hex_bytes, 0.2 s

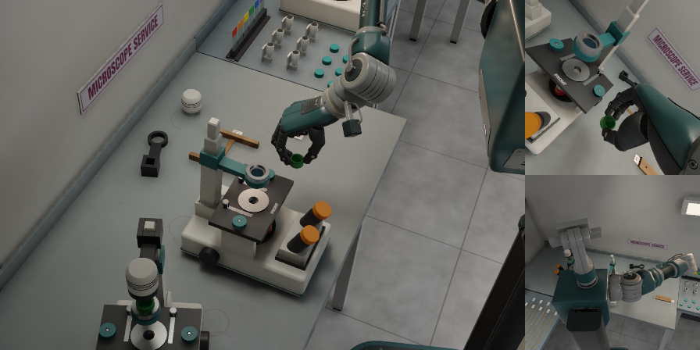R 117 1031 999, 1 100 -1, -99 1 14, 19, tips 15 31 124, 24 64 125, 6 65 125, -11 43 56, -22 42 51. Base. Camera 1186, 4 73 68, 100 -5 0

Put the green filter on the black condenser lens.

8A68DF61A7E481171FF4E800800800800800800800800800800800800800800800800800800
